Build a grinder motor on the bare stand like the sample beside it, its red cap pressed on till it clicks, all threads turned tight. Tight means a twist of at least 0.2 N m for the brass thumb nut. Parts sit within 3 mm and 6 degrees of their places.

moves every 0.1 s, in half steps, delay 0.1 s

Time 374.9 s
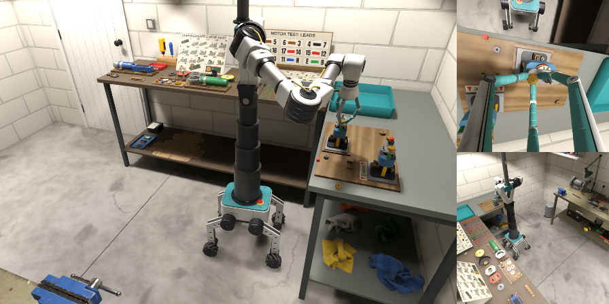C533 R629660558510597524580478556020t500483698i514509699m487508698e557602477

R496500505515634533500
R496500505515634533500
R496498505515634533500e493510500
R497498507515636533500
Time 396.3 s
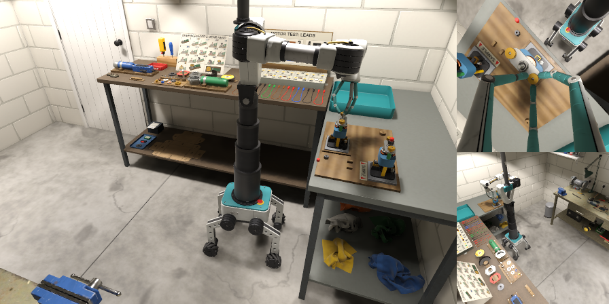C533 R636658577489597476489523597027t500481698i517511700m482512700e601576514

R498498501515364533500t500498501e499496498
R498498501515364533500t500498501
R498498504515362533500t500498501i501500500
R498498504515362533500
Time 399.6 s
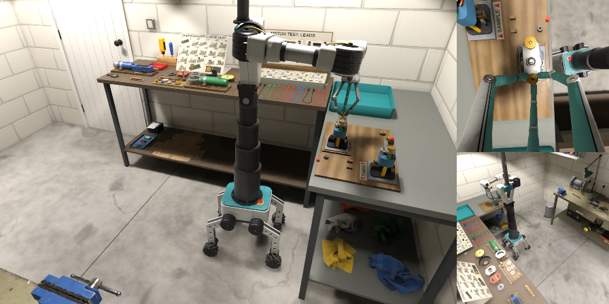C533 R636659577489597477461517590019t500483699i514508699m488509698e601577514

R498500501484636468500
R500500500484634468500i488494496m507489497
R499498498485636467500e499504498
R497498499485636467500t500511496i491493497
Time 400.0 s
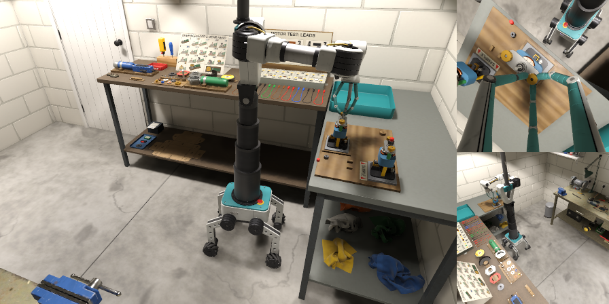C533 R636660577489597477541525588019t500482699i512509698m487508698e601578514

R497498499485636467500
R498498501484634468500
R498498501484634468500e500502500
R498498501484636468500i492491497m510490496
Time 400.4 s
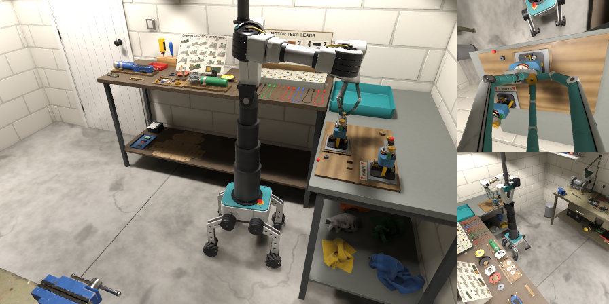C533 R637660577490597477594517529019t500482699i512509698m486507699e601579513

R497498502485636467500
R497500502485636467500
R497500502484636468500e499504498
R497500502484636468500
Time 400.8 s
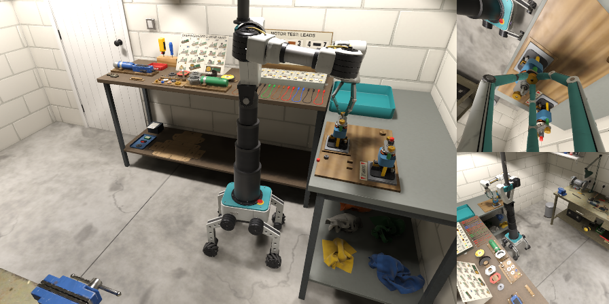C533 R637660577490597477588497452019t500483698i513509698m486508699e600580513

R498500504484634468500
R498500504485634467500i492491497m511490495
R498500504486628468500
R498498504489592476500
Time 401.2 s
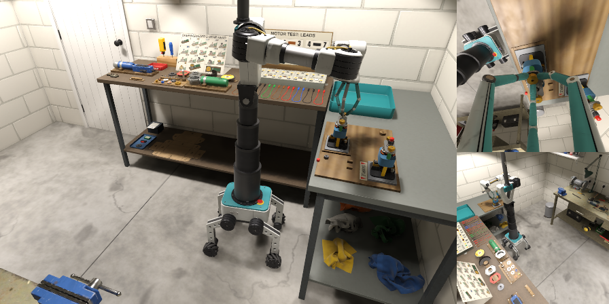C533 R636660577490597477526480406019t500484698i514509699m486509699e600581513

hold
R499500503497516495500
hold
hold
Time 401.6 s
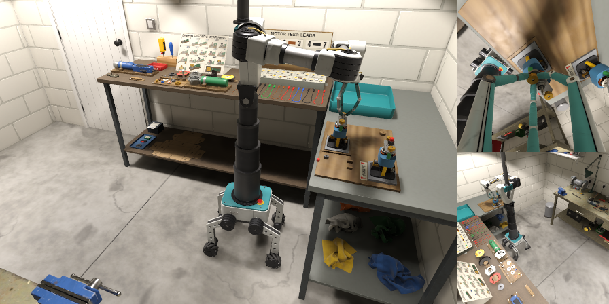C533 R636660577491597477504477403020t500484698i514509699m487509699e600581513

hold
R499496503503456512500t500504499i495495498m505494498e501492502
R499492503507410522500t500499500i500500501m501500500
R499492503512376530500i501500500m499501500
R499494503514366532500t500499500i502500500m499501500
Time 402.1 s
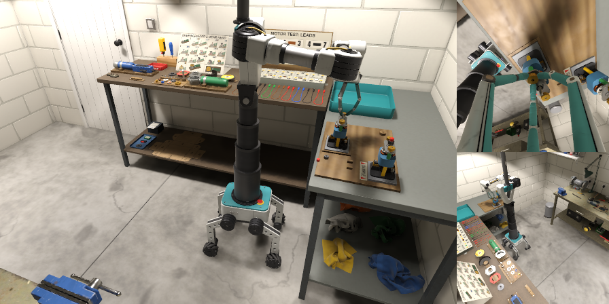C533 R636659577490597476534481408022t500482698i515510700m485509700e600580513

R499494503515364533500t500499500i502500499m499501499e501486497
R499496503515364533500t500499500
R499496503515364533500
R499498503515364533500
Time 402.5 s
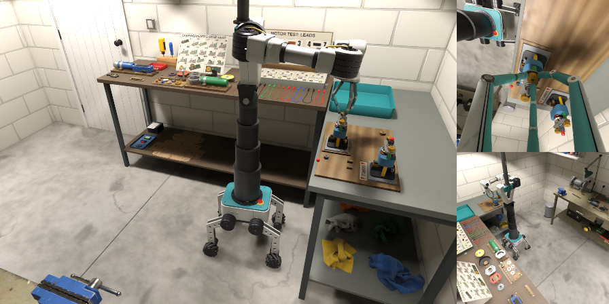C533 R636659577491597477587497452025t500481698i517510699m484510699e601579513

R498498501515362533500t500499500i502501500m497501500
R498498501515362533500e500494500
R498498501515362533500
R499498503515364533500t500499501
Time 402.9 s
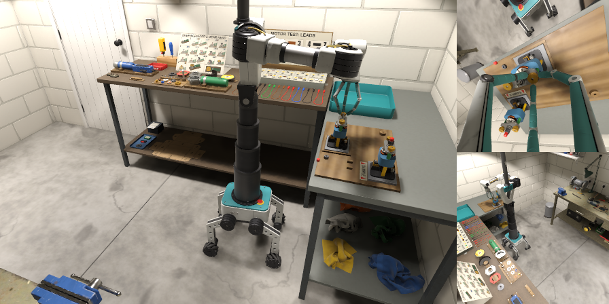C533 R636659577490597477590519539029t500480698i518511699m482511699e601578513

R498500504513364535500
R498498504513364535500t500499501e502494503
R498498504515364533500m500499500
R498496504515364533500
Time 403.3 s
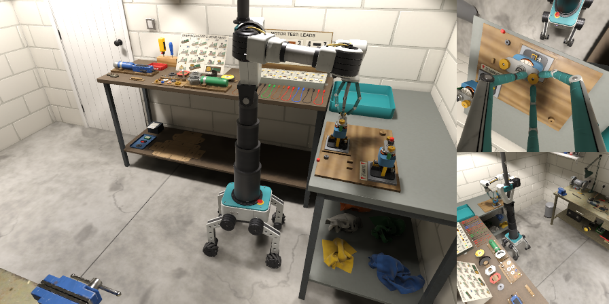C533 R636659577489597476530526592030t500479699i519511699m481512699e601577514

R498498504515362533500
R499498503515362533500e501496502
R499498503515362533500
R499498503515364533500
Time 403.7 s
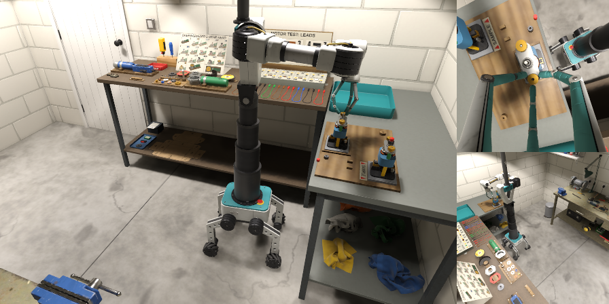C533 R636659577489597476450515585030t500479699i519511699m481511699e601576514

R497498502515364533500e500496500
R497498502515364533500
R497498502515364533500
R498498504515364533500
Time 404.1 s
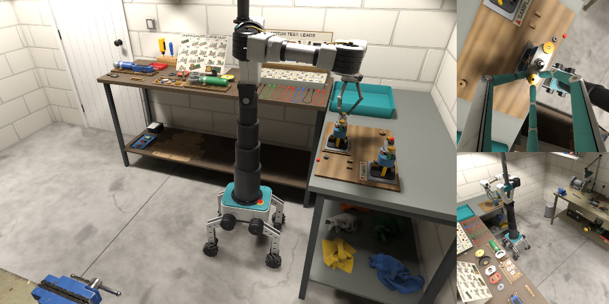C533 R636659577489596476403495523030t500479699i519511699m481511699e601576514

R499498503515364533500e500496500
R499498503515362533500
R498502501515362533500
R497506502515370531500
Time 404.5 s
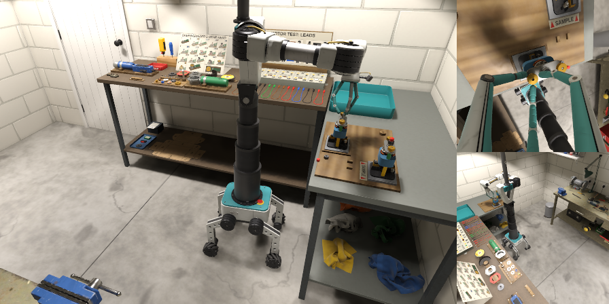C533 R637659577490596475419478446030t500479699i519511699m481511699e601575514

R497506502510408522500
R499502503
R499498503502484503500
hold
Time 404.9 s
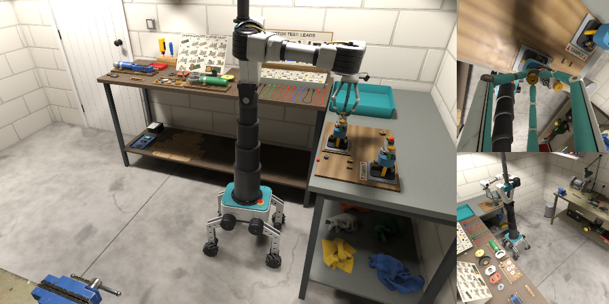C533 R636660577490596476458474413030t500479699i519511699m481511699e601576514

hold
hold
hold
R499498503500502500500t500502500i498499500m502499500
R499498503499504498500t500504500i497498500m504498500
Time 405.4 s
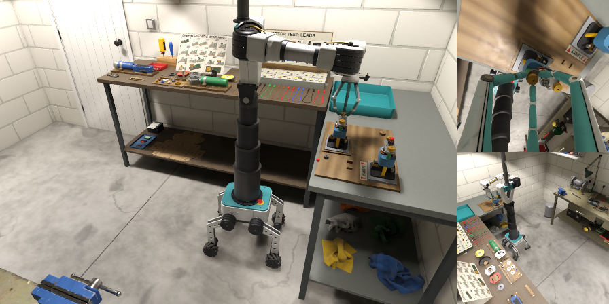C533 R636660577490597476459474413030t500479699i519511699m481511699e601576514

R499498503499510498500t500504500i497498500
R498498504497520495500t500504500i497498500m504498500e502496503
R498498504494554487500t500499500i497498500m499500500
R498498504490592478500t500502499i497498499m503497499
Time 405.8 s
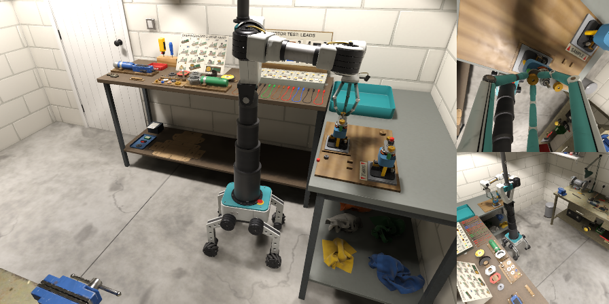C533 R636660577490597476452474416023t500482699i516509699m484510700e601576514

R499500503488620470500t500506498i492496497m508494497e500504500
R499500503485632467500t500510497i489494496m512493496
R498498501484634468500t500508498i489496497m509495497
R498498501484634468500t500506499i490497497e501502502
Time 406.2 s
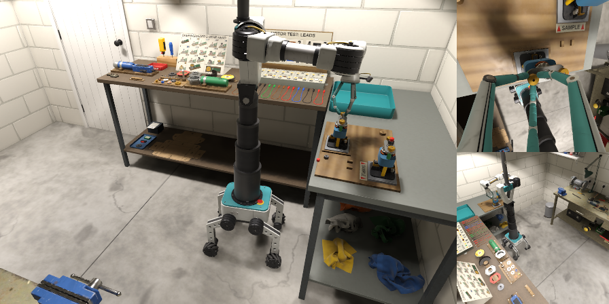C533 R637660577490597476407483468021t500484699i516507699m486509699e601576514

R498498501485634467500m507494498
R498498504485636467500i489499497
R498498504485636467500
R498498504485636467500t500506498i488500497m506492498e499504498
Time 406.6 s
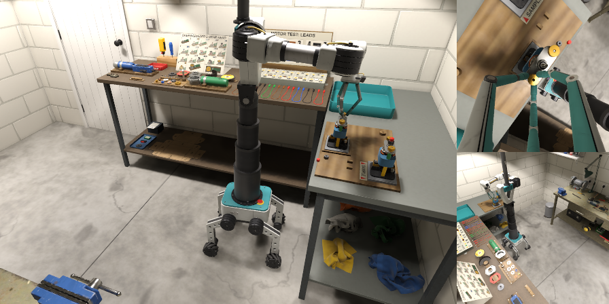C533 R636660577490597476411501545020t500484699i516506699m487510699e601577514

R498498504484634468500t500507497i487500496m507491497
R498498504484634468500t500508497i485499496m508490497
R499500503484636468500t500510496i484498495m510490496
R499500503485636467500i486499496e498504497
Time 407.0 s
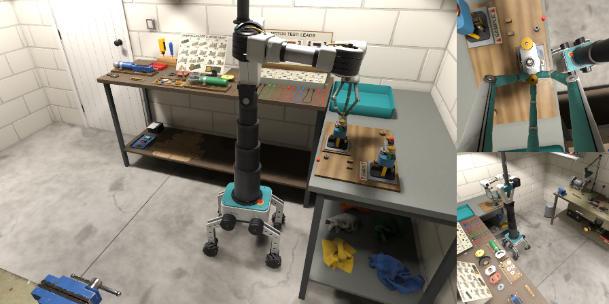C533 R636660577489597476471520594020t500483699i515506699m486509699e601578514

R499498503484636465500
R501498502484634465500
R501498502485636467500
R501498502485636467500
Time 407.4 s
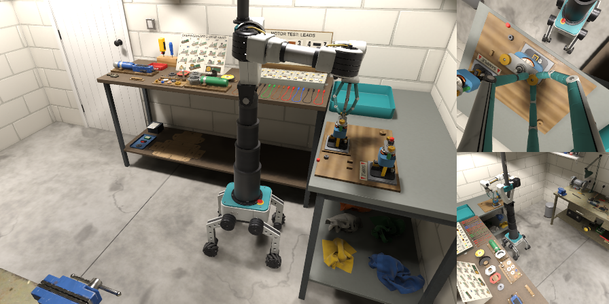C533 R636660577490597477541525588020t500483699i514506698m486509699e601578513

R501498502485636467500e499504498
R501498502484636468500
R501498502484636468500
R500498500484636468500i489499497m513490494
